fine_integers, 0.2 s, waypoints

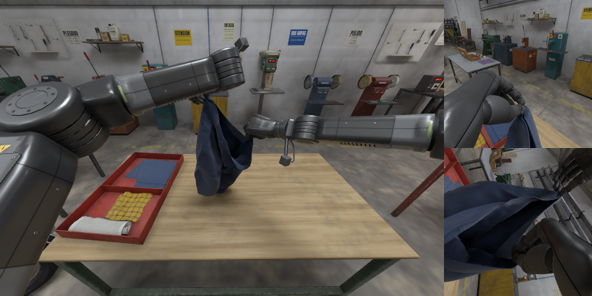R 611 -116 1218, 74 16 -65, 16 90 40, 0, tips 12 47 123, 22 49 125, 2 50 126, -13 47 122, -28 49 109. L 628 50 1372, 71 -7 -70, -42 -84 -34, 0, tips 15 -45 125, 20 -59 126, 2 -49 126, -13 -47 121, -28 -49 109. Base. Camera 84 -3 1497, 84 -1 -54, -1 -100 0
61134,-11588,121779,3945,22803,3913,0,1243,4723,12273,2172,4945,12541,248,5025,12648,-1286,4724,12166,-2764,4897,10937,62837,5015,137153,-26478,8129,-11305,0,1509,-4525,12460,1984,-5901,12615,166,-4928,12551,-1275,-4672,12131,-2754,-4922,10910,0,0,0

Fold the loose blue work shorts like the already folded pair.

60574,-11832,122645,3686,22870,3315,0,2158,8392,9845,1821,2519,11287,522,3547,11815,-1285,4796,12167,-2756,4894,10937,62576,5608,136719,-26036,9184,-10956,0,2066,-8698,9924,1978,-3296,11422,544,-3720,11894,-1276,-4670,12133,-2777,-4981,10897,-7,6,-1
